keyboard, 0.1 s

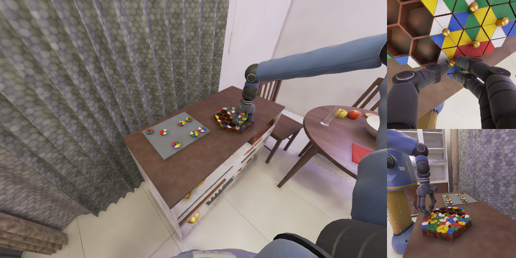R 324 601 702, 4 100 4, 100 -4 -4, 9, tips 0 -16 176, 15 17 178, -15 13 176. Base. Head -10 42. Camera 661, 0 67 74, 100 0 0

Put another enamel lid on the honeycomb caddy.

> a2 r9 w1 index 0 -1 1
